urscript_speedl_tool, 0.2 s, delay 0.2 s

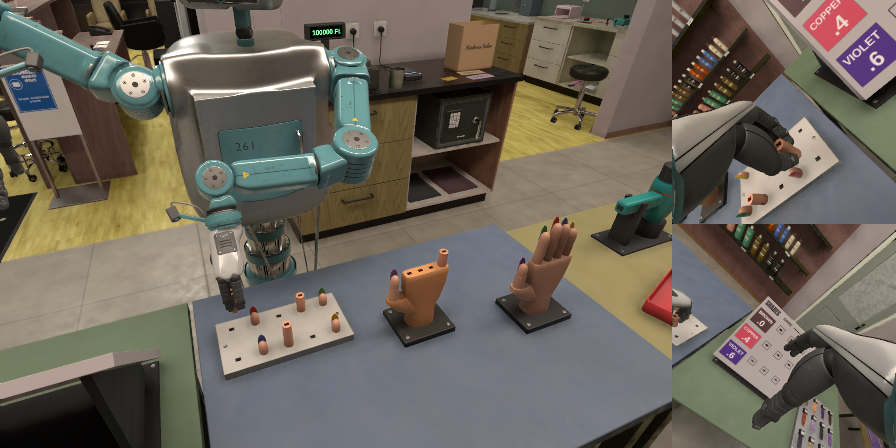R -489 274 527, 0 100 0, 36 0 -93, 96, tips 15 -12 123, 21 106 124, 4 106 125. L -201 534 549, 0 100 0, -36 0 93, 11, tips 15 -33 124, 22 -61 126, 4 -58 125. Base. Camera 1431, -1 56 83, 100 1 0

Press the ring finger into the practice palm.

speedl(in_tool([0.000, 0.000, 0.000, 0.00, 0.00, 0.00]), a=5) # right
rq_move(0) # right
set_thumb([0.000, 0.000, 0.000]) # right
set_index([0.000, 0.000, 0.000]) # right
set_middle([0.000, 0.000, 0.000]) # right
speedl(in_tool([-0.213, -0.066, -0.088, 0.00, 0.00, 0.00]), a=5) # left
rq_move(255) # left
set_thumb([0.000, 0.000, 0.000]) # left
set_index([0.000, 0.000, 0.000]) # left
set_middle([0.000, 0.000, 0.000]) # left
set_base([0.000, 0.000, 0.00])
